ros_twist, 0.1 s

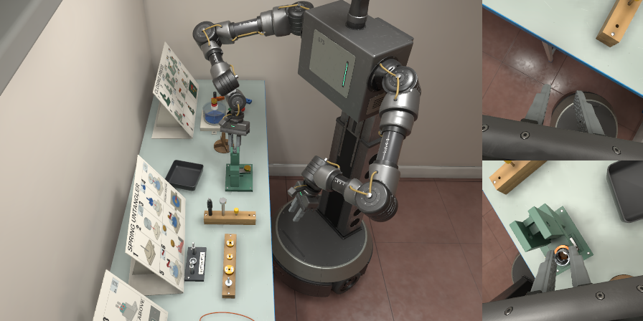R 429 -163 148, 21 29 -93, 62 -78 -10, 20. L 389 204 95, 34 -9 -94, -27 -96 0, 36. Base. Camera 1102 979 1404, -37 -60 -71, -85 52 1

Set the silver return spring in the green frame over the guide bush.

right_twist: {linear: {x: -0.004, y: 0.006, z: -0.006}, angular: {x: -0.22, y: -0.18, z: 0.01}}
right_gripper: {position: 0.015}
left_twist: {linear: {x: 0.000, y: 0.000, z: 0.000}, angular: {x: 0.00, y: 0.00, z: 0.00}}
left_gripper: {position: 0.036}
cmd_vel: {linear: {x: 0.000, y: 0.000}, angular: {z: 0.00}}
